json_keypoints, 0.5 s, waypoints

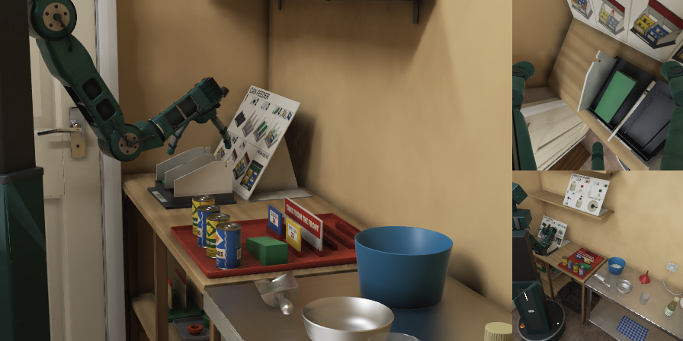R 593 -35 161, 43 39 -81, -53 -62 -58, 148, tips 0 -92 148, 80 46 148, -80 46 148. Base. Camera -1314 -1400 587, 83 51 -22, 52 -85 1
{"arm": {"points": [542.0, -82.4, 259.2, 637.7, 16.9, 209.9, 548.3, -86.9, 113.0], "thumb": [0.0, -91.9, 148.0], "index": [79.8, 46.1, 148.1], "middle": [-79.8, 46.1, 148.1]}, "base": [0.0, 0.0, 0.000]}

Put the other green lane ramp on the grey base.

{"arm": {"points": [457.1, -249.4, 259.6, 584.6, -197.2, 210.2, 459.7, -253.3, 113.2], "thumb": [0.0, -92.1, 147.8], "index": [80.2, 46.6, 147.8], "middle": [-80.3, 46.6, 147.8]}, "base": [-0.3, 0.0, 0.000]}
